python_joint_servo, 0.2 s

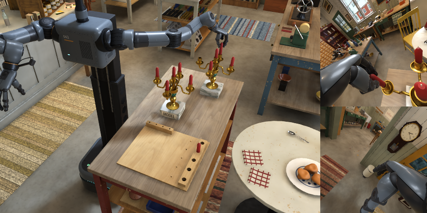R joints 79 45 -48 90 -123 91 -127, 607 -25 423, 0 0 -100, 100 0 0, 96, tips 17 -13 122, 29 106 123, 6 107 125, -18 107 121. L joints -52 78 -127 63 122 62 126, -466 690 312, 3 6 -100, 63 -77 -3, 11, tips 17 -33 123, 25 -61 125, 6 -60 125, -13 -42 57. Torso joints 797. Base. Camera 1306 944 1205, -72 -28 -63, -36 93 0
right.servo_j([1.377, 0.782, -0.829, 1.567, -2.147, 1.590, -2.216])
right.gripper.move(0.096)
right.move_thumb(0.017, -0.013, 0.122)
right.move_index(0.029, 0.106, 0.123)
right.move_middle(0.006, 0.107, 0.125)
right.move_ring(-0.018, 0.107, 0.121)
left.servo_j([-0.903, 1.362, -2.212, 1.093, 2.135, 1.084, 2.193])
left.gripper.move(0.011)
left.move_thumb(0.017, -0.033, 0.123)
left.move_index(0.025, -0.061, 0.125)
left.move_middle(0.006, -0.060, 0.125)
left.move_ring(-0.013, -0.042, 0.057)
torso.move(0.797)
base.move(0.000, 0.000, 0.000)

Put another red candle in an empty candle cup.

left.servo_j([-0.894, 1.358, -2.206, 1.092, 2.136, 1.068, 2.184])
left.gripper.move(0.000)
left.move_thumb(0.019, -0.045, 0.120)
left.move_index(0.024, -0.053, 0.122)
left.move_middle(0.006, -0.054, 0.122)
